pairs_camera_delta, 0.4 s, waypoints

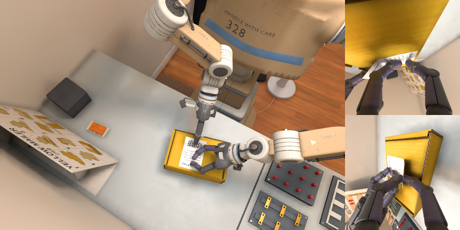R 85 91 808, -19 92 35, 17 -33 93, 0, tips 0 -5 146, 0 6 146. L 78 156 790, -73 24 64, -25 78 -58, 6, tips 0 15 146, 0 -8 144. Base. Camera 873, 1 -41 -91

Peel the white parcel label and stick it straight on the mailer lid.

R: position x=+0 y=+0 z=-1 rotation rx=-0.3 ry=-0.3 rz=+0.1 thumb thumb_x=+0 thumb_y=+12 thumb_z=-6 index index_x=+0 index_y=-14 index_z=-6 | L: position x=+4 y=-7 z=+9 rotation rx=+0.5 ry=+0.3 rz=-0.1 grip=+19 thumb thumb_x=+0 thumb_y=+0 thumb_z=+0 index index_x=+0 index_y=-19 index_z=+6 | base forward=-1 left=+0 turn_left=+0.0
